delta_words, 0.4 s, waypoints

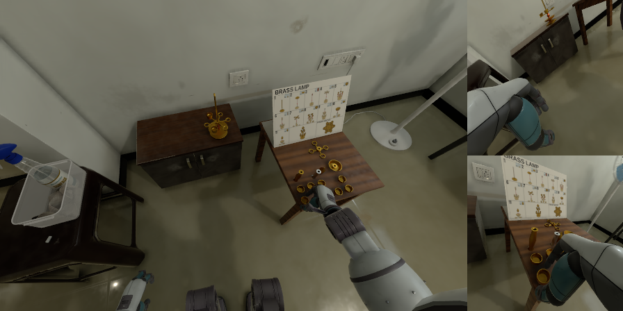R 322 768 246, -24 96 15, 52 0 85, 28, tips 22 24 153, 22 91 155, 9 54 93. L -340 879 -87, 0 100 -1, 12 -1 -99, 45, tips 21 -25 153, 30 -91 154, 6 -91 154. Base. Head -7 58. Camera 1215, 0 85 53, 100 0 0

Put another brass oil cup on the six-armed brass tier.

R right 0 close 15t500512500i501492500m500500499 L right 0 open 1t500500500 B500500500 E501500
